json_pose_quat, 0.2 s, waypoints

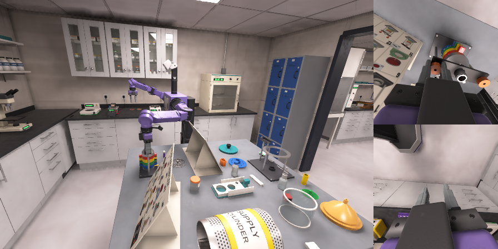R 451 -298 312, 0 0 -100, 98 19 0, 38. L 395 692 182, 0 1 -100, 6 -100 0, 25. Base. Camera 462 1578 646, -32 -89 -32, -95 32 4
{"right": {"position": [0.451, -0.298, 0.312], "rotation": [0.000, 0.636, 0.772, -0.001], "gripper": 0.038}, "left": {"position": [0.395, 0.692, 0.182], "rotation": [0.003, -0.999, -0.032, -0.002], "gripper": 0.025}, "base": [0.000, 0.000, 0.000]}

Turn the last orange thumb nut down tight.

{"left": {"rotation": [0.002, -1.000, -0.028, -0.002], "gripper": 0.038}}
